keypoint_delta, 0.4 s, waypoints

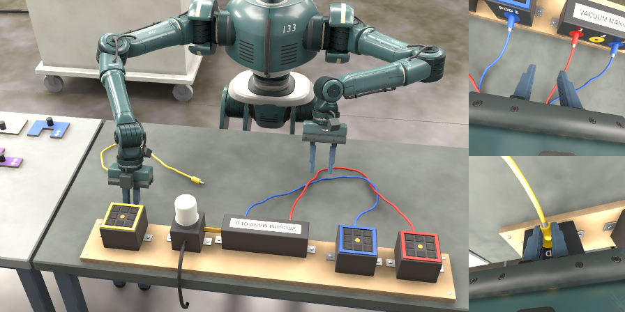R -299 1128 1097, -5 95 -32, 99 0 -15, 14. L 209 1017 1123, -7 88 -46, -99 0 15, 36. Base. Camera 1185, -1 65 76, 100 2 0

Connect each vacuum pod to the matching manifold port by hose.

R497502484513496488485497492 L500502498498499500498500500 B500500500
